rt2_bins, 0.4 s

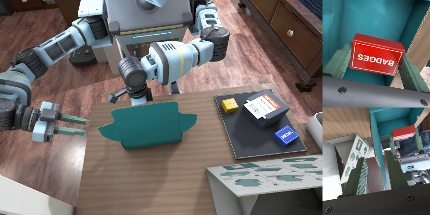R 618 -270 201, 0 85 -53, -100 0 -1, 30. L 535 -79 119, -1 1 -100, -100 -5 1, 69. Base. Camera 965 -24 708, -60 2 -80, 13 99 -7

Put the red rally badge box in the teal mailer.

0 128 128 128 128 128 128 185 132 105 68 129 127 121 108 128 128 128
